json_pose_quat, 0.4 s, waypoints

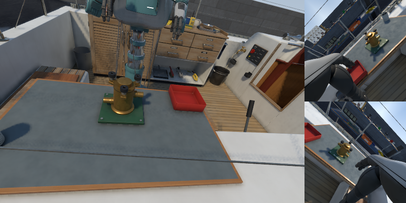R 378 -155 305, 0 0 -100, 100 0 0, 96, tips 15 -12 123, 21 106 124, 4 106 125. L 368 179 285, 0 0 -100, -100 0 0, 96, tips 15 12 123, 21 -106 124, 4 -106 125. Base. Camera 1181 -9 464, -76 16 -63, 5 98 19
{"right": {"position": [0.378, -0.155, 0.305], "rotation": [0.000, 0.707, 0.708, 0.000], "gripper": 0.096, "thumb": [0.015, -0.012, 0.123], "index": [0.021, 0.106, 0.124], "middle": [0.004, 0.106, 0.125]}, "left": {"position": [0.368, 0.179, 0.285], "rotation": [0.000, -0.707, 0.707, -0.001], "gripper": 0.096, "thumb": [0.015, 0.012, 0.123], "index": [0.021, -0.106, 0.124], "middle": [0.004, -0.106, 0.125]}, "base": [0.000, 0.000, 0.000]}

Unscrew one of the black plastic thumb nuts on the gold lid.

{"right": {"position": [0.379, -0.155, 0.304]}, "left": {"position": [0.369, 0.179, 0.285], "rotation": [0.000, -0.707, 0.707, 0.000]}, "base": [0.031, -0.021, 0.131]}
